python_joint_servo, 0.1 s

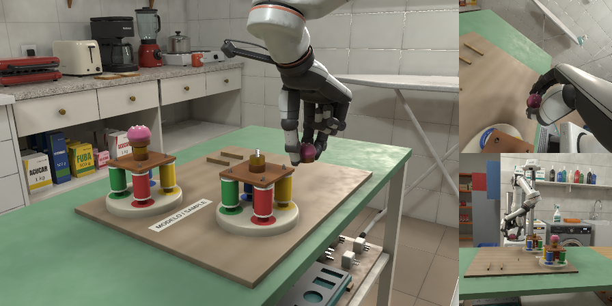R joints -12 0 117 -64 93 91, 484 -46 103, 0 0 -100, -7 -100 0, 34, tips 22 38 176, 33 93 178, 9 94 178, -15 60 82, -31 59 74. Torso joints 370. Camera 157 641 339, 57 -76 -30, -81 -59 -2
arm.servo_j([-0.210, -0.008, 2.048, -1.116, 1.615, 1.589])
arm.gripper.move(0.034)
arm.move_thumb(0.022, 0.038, 0.176)
arm.move_index(0.033, 0.093, 0.178)
arm.move_middle(0.009, 0.094, 0.178)
arm.move_ring(-0.015, 0.060, 0.082)
arm.move_little(-0.031, 0.059, 0.074)
torso.move(0.370)

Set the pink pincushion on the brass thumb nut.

arm.servo_j([-0.299, -0.036, 1.977, -1.151, 1.716, 1.481])
arm.gripper.move(0.019)
arm.move_thumb(0.022, 0.043, 0.175)
arm.move_index(0.034, 0.091, 0.177)
arm.move_middle(0.009, 0.090, 0.177)
arm.move_little(-0.030, 0.059, 0.074)
